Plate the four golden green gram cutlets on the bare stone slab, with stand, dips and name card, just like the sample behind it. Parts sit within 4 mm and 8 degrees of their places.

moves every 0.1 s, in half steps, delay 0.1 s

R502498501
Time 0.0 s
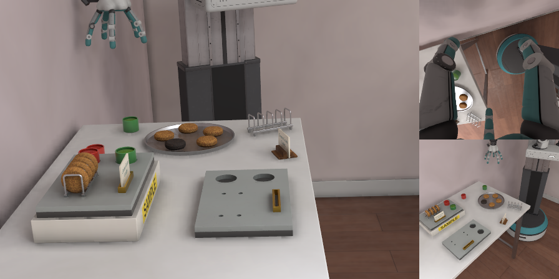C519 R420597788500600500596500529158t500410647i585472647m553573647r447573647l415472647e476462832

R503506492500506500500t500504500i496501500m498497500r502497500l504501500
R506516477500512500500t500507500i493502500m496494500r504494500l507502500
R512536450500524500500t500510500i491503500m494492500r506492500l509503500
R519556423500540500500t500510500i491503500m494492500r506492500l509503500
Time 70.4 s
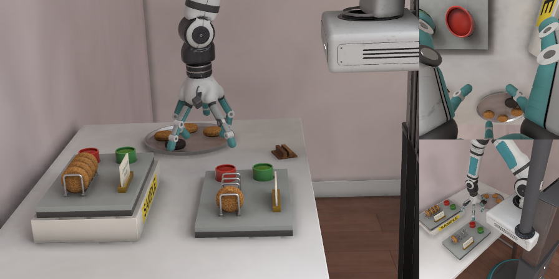C519 R487632647501600507446494584158t500381627i610464631m526536647r431594630l458486647e525475644

R479512629497500501500
R479512629
R479512629499500502500
R478512626497500501500
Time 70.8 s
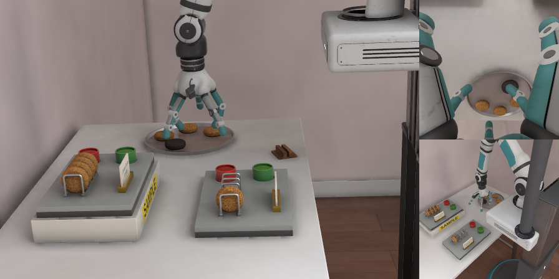C519 R482635675501600504446497584158t500381627i610464631m526536647r431594630l458486647e523480662

R478512626497500501500
R478512626499500502500
R481510623499500502500
R481510611497500501500
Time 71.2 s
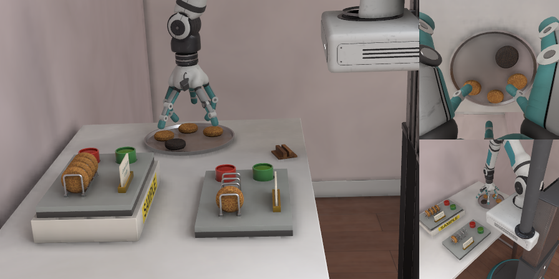C519 R477638702500600501446499584158t500381627i610464631m526536647r431594630l458486647e522487678

R486508583
R492504553
R497500525
hold
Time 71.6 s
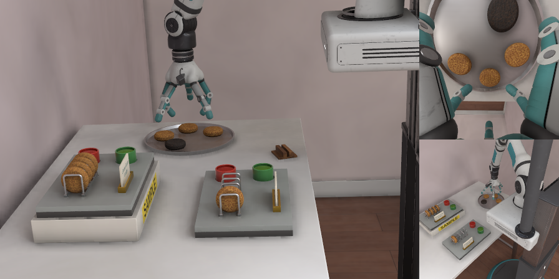C519 R474640721500600500446501584158t500381627i610464631m526536647r431594630l458486647e523494688

hold
hold
hold
hold
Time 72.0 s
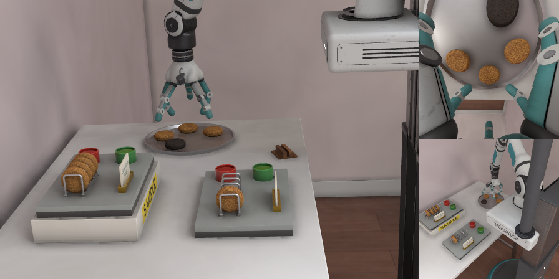C519 R474640722500600500446500584158t500381627i610464631m526536647r431594630l458486647e523494688

R501498498
hold
R502498497
hold
R501498498
hold
R503502499
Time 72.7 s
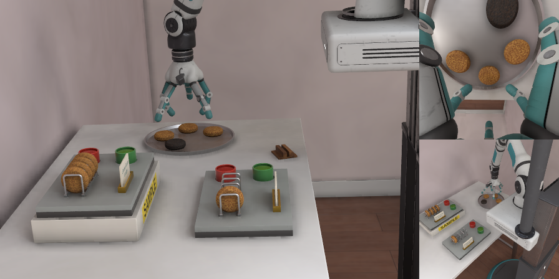C519 R473640722500600500446500584158t500381627i610464631m526536647r431594630l458486647e523494688

R503508499
R501518498
R501530498
R501536498
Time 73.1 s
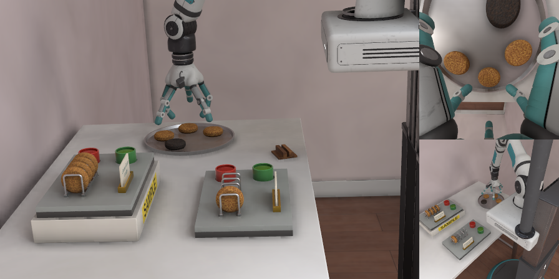C519 R473643722500600500446500584158t500381627i610464631m526536647r431594630l458486647e522496688

R501534498
R501528498
R503518499
R502508501
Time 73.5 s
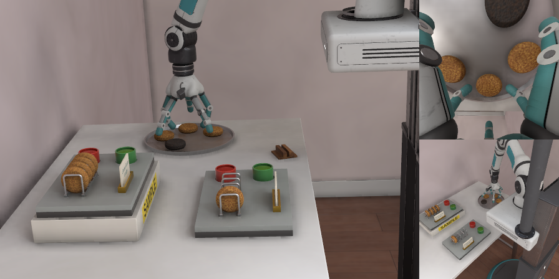C519 R473650721500600500446500584158t500381627i610464631m526536647r431594630l458486647e519501690

hold
R501500498
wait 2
Rm499498501l502501501
hold
Rm498498501
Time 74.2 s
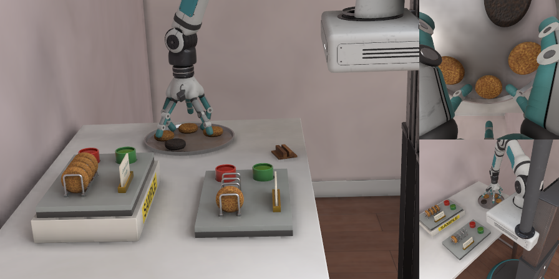C519 R473651721500600500446500584158t500381627i610464631m526535647r431594630l458486647e519502690

Rm498497500l503501500
Rm497496500l503501500
Rl503501500
Rm497496499l503501500
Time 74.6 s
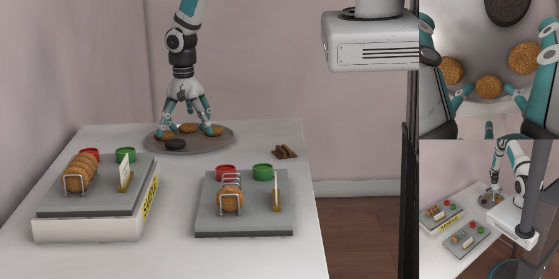C519 R473651721500600500446500584158t500381627i610464631m523532648r431594630l461487647e519502690

Rm497496499l504501500
Rm497496499l504501500
Rl504501500
Rm498497500l504502500
Rl504503499
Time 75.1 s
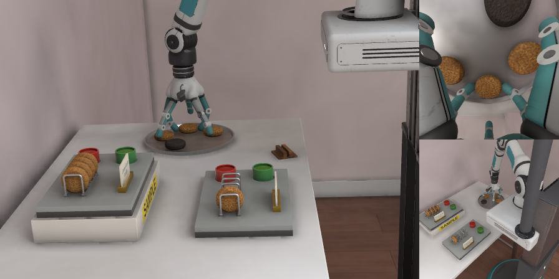C519 R473651721500600500446500584158t500381627i610464631m521528647r431594630l465488648e519502690

R503496499m497497500l505504499
R503484499m496496499l505504498
R502470497m495496498l505504498
R505454482l505504498
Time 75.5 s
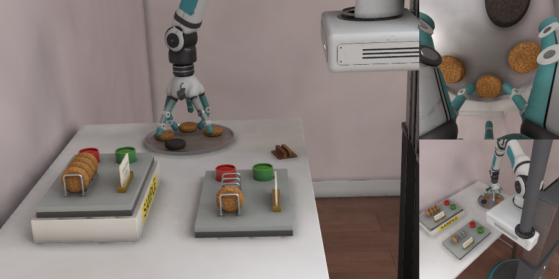C519 R473649721500600500446500584158t500381627i610464631m521528648r431594630l466489648e519501690

R512448457
R518456425
R524470398
R529480381
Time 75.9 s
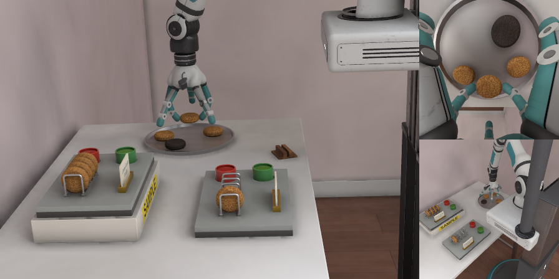C519 R476640710500600500446500584158t500381627i610464631m521528648r431594630l466490648e522492684

R529482377
R530484375
R532484376
R531484378
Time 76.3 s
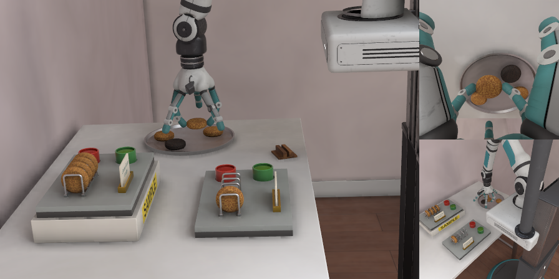C519 R482636683500600501446499584158t500381627i610464631m521528648r431594630l466490648e523482670

R531484378497502501500
R531484378
R529484377
R529484377
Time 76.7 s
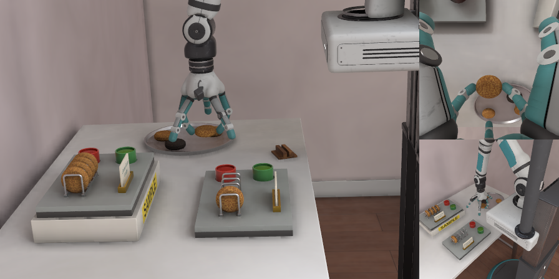C519 R488633656500600500447499585158t500381627i610464631m521528648r431594630l466490648e525476654

R532484376
R531484378
R529484377
R529484377
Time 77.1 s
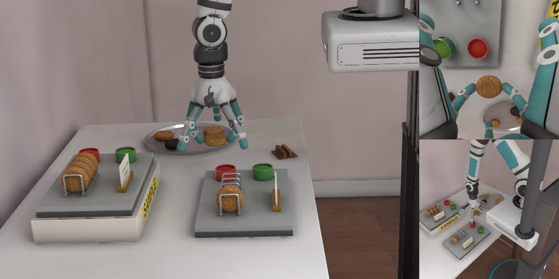C519 R494630629499600501447499585158t500381627i610464631m521528648r431594630l466490648e529472637

R530486380
R526494389
R522502405
R515508440
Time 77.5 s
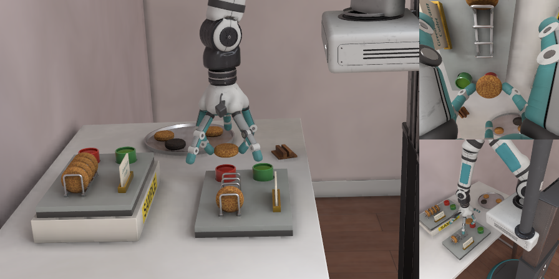C519 R500628604499600501447499584158t500381627i610464631m521528648r431594630l466490648e535471622

R507510468
hold
hold
R502498501
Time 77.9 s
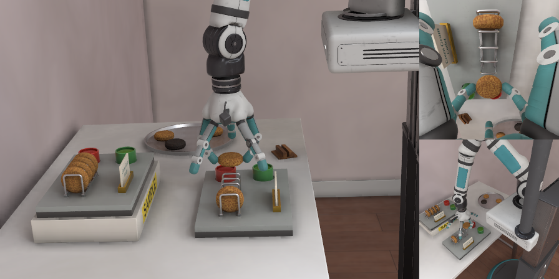C519 R502630598500600500447500585158t500381627i610464631m521528648r431594630l466490648e535473617

hold
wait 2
R502498504
R501498506
hold
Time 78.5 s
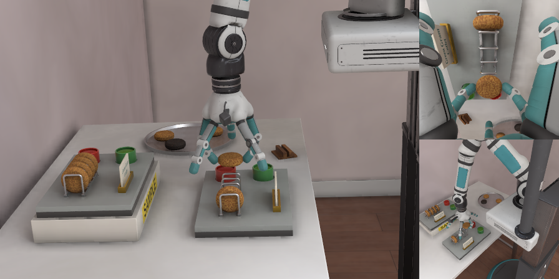C519 R502630598500600500447500585158t500381627i610464631m521528648r431594630l466490648e535473617

hold
hold
R503506502
R503516502503500499500
R503522502508500498500
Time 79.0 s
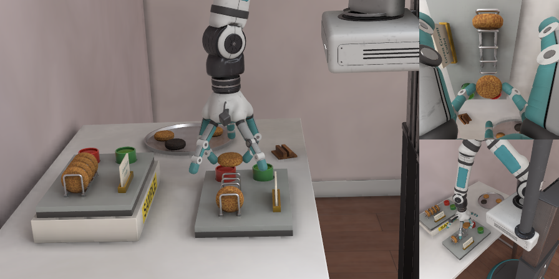C519 R502631598500600500447500585158t500381627i610464631m521528648r431594630l466490648e534473617

R504526501516500499500
R506526499523500499500
R502524497527500499500
R500520493526500501500
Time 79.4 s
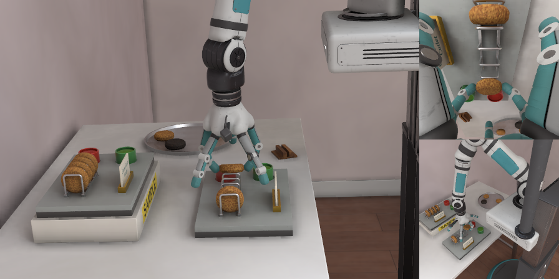C519 R502637599501599511447492584158t500381627i610464631m521528648r431594630l466490648e531479611

R500518490524500500500
R501514491517500500500
R503508495
R504496505
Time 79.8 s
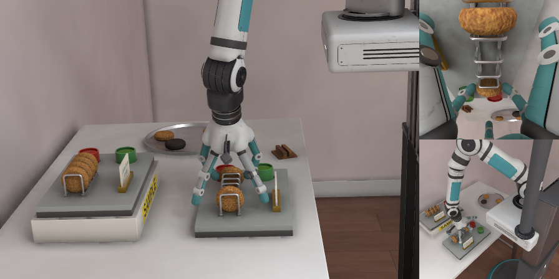C519 R502641597502596528447477581158t500381627i610464631m520528648r431594630l466490647e530486602

R504480515494500501500
R503452517483500500500
R502426508474498502500
R501424498474500502500
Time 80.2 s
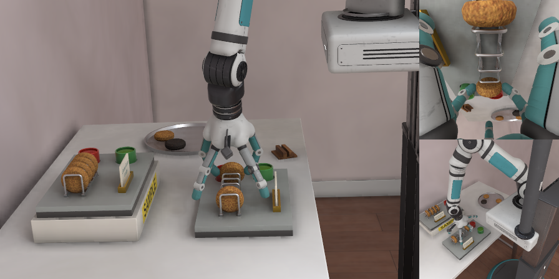C519 R502637598501597523447481582158t500381627i610464631m520528648r431594630l466491647e532481606

R501438484477500501500
R500468458486500500500
R497496437
R496510424
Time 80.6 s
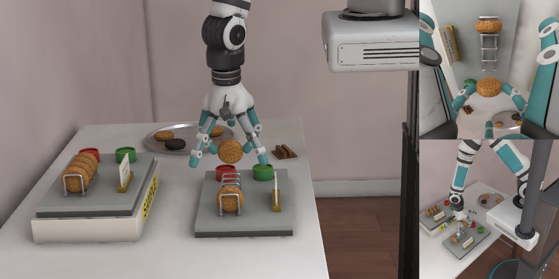C519 R502624594500600507446494584158t500381627i610464631m520528648r431594630l466491647e540470615

R497510427
R500506444
R500504461
R499500480
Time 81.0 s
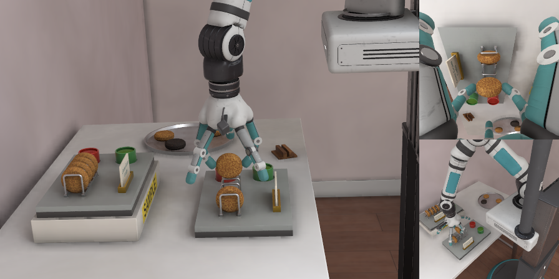C519 R501627579500600508446494584158t500381627i610464631m520528648r431594630l466491647e539475606

hold
R502498501
hold
R503498502497500501500
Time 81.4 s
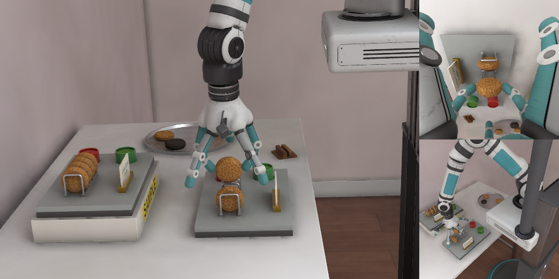C519 R500627576500600507446494584158t500381627i610464631m520528648r431594630l466491647e539476605

R503500502493500500500
R502502504487500501500
R502510504484500501500
R501518506484500501500
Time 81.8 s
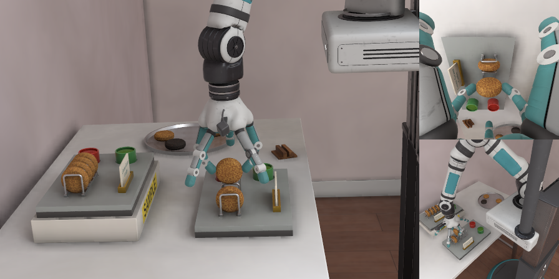C519 R500628576500600501446500584158t500381627i610464631m520528648r431594630l466491647e539475606

R501528506490500500500
R502536504
R502538501
R502534501
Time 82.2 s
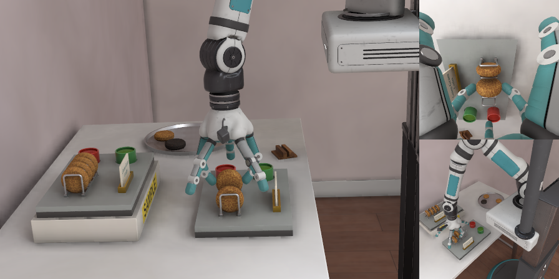C519 R500635576500600495446504584158t500381627i610464631m520528648r431594630l466491647e535478606

R502522501
R503512502
R503504502
hold
